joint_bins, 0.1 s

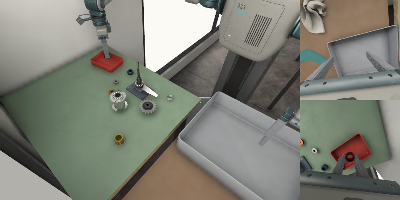R joints 98 70 -99 99 -87 89 -126, 561 -498 917, 0 0 -100, -42 -91 0, 34. L joints 106 61 -92 110 -79 98 -130, 542 364 1022, 0 0 -100, 0 -100 0, 128. Torso joints 647. Base. Camera 927 256 1459, -44 -49 -75, -74 67 -1

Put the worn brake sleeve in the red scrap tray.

124 128 127 128 126 124 128 47 128 128 128 128 128 128 128 255 128 128 128 128
